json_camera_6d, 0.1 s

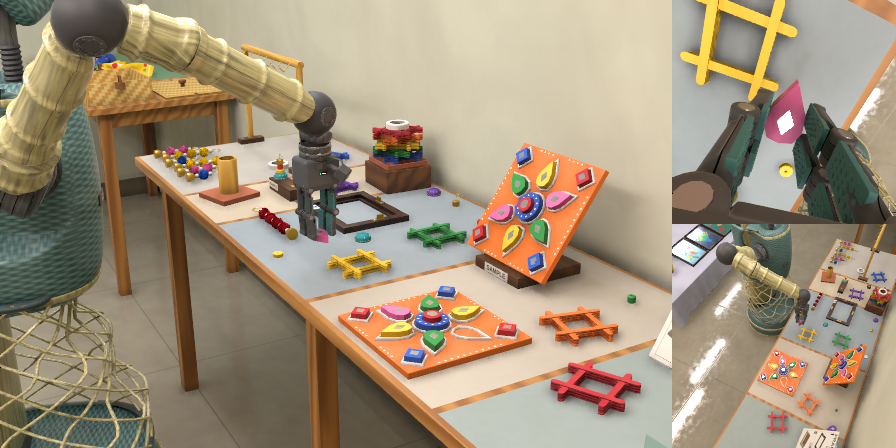R -37 5 1761, 2 94 34, -84 20 -50, 31. Base. Camera 1487, -3 -94 -34
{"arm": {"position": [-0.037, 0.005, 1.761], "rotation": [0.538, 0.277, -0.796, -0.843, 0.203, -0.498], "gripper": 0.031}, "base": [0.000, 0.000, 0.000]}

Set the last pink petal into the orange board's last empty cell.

{"arm": {"position": [0.003, 0.021, 1.710], "rotation": [0.594, 0.253, -0.764, -0.804, 0.220, -0.553], "gripper": 0.024}, "base": [0.000, 0.000, 0.000]}
